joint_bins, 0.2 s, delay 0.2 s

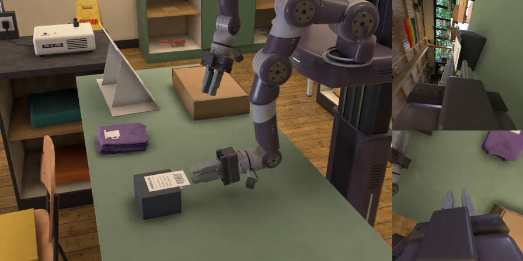R joints -8 17 49 115 -25 -27 -1, 370 -104 204, 35 24 -91, 56 -83 -1, 22. L joints -3 76 72 41 6 -92 -89, 484 189 79, 99 5 -12, -12 0 -99, 21. Torso joints 892. Base. Camera 731 1293 815, -20 -86 -47, -97 23 -1

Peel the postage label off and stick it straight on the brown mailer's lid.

128 128 128 128 128 128 128 59 129 130 124 126 127 132 127 56 128 128 128 128
